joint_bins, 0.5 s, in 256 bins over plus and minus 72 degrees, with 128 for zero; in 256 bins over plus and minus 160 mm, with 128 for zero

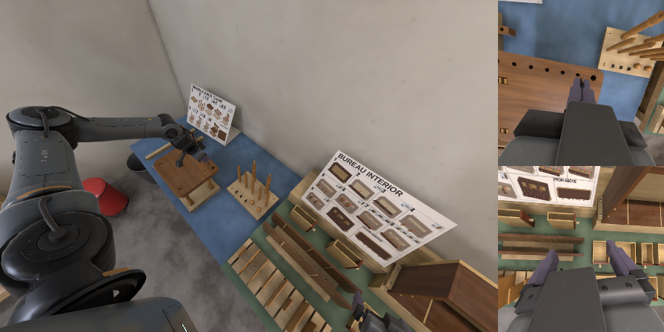R joints -18 1 2 140 -13 -85 -2, 409 -248 386, 60 -3 -80, 19 -97 17, 94. L joints 60 90 -91 98 -41 -6 95, 400 570 284, 31 0 -95, 1 -100 0, 6. Torso joints 577. Base. Head 46 57. Camera 209 50 997, 38 39 -84, 72 -69 0

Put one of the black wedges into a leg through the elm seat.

128 128 128 128 128 128 128 255 120 129 127 90 142 160 106 17 128 128 128 128 128 128
